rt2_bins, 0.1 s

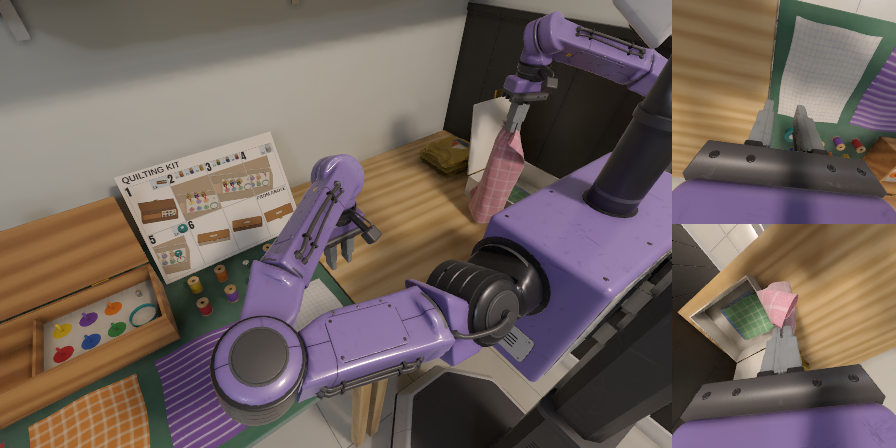R 385 -275 317, -1 3 -100, 38 93 3, 2. L 347 287 180, 0 0 -100, -1 100 0, 29. Base. Camera -65 541 717, 64 -38 -67, -53 -85 -2

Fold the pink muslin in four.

0 128 123 126 129 128 127 247 128 128 128 128 128 128 178 128 128 128
